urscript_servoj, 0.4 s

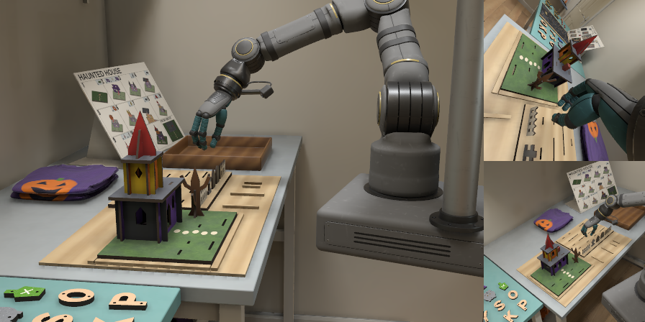R joints 74 43 79 112 -7 40 -75, 470 40 147, 14 1 -99, 30 95 5, 16, tips 13 25 105, 17 53 106, 4 53 105. Torso joints 519. Base. Camera -150 1154 415, 42 -87 -23, -90 -43 -1
servoj([1.2870, 0.7425, 1.3845, 1.9506, -0.1188, 0.7027, -1.3145])
rq_move(205)
set_thumb([0.013, 0.025, 0.105])
set_index([0.017, 0.053, 0.106])
set_middle([0.004, 0.053, 0.105])
set_torso([0.519])
set_base([0.000, 0.000, 0.0000])

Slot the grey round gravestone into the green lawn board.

servoj([1.3222, 0.6681, 1.2847, 1.9443, -0.0687, 0.5801, -1.1458])
rq_move(203)
set_middle([0.004, 0.054, 0.105])
